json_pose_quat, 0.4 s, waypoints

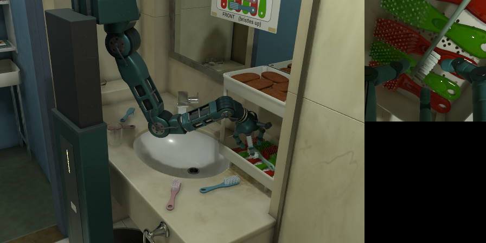R 444 -348 99, 31 -7 -95, -93 21 -32, 55, tips 0 -36 152, 31 18 152, -31 18 153. Base. Camera -636 -1215 855, 57 69 -43, 78 -63 3
{"arm": {"position": [0.444, -0.348, 0.099], "rotation": [0.099, -0.616, 0.771, -0.126], "gripper": 0.055, "thumb": [0.000, -0.036, 0.152], "index": [0.031, 0.018, 0.152], "middle": [-0.031, 0.018, 0.153]}, "base": [0.000, 0.000, 0.000]}

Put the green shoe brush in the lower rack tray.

{"arm": {"position": [0.447, -0.349, 0.079], "rotation": [0.084, -0.587, 0.797, -0.116]}}
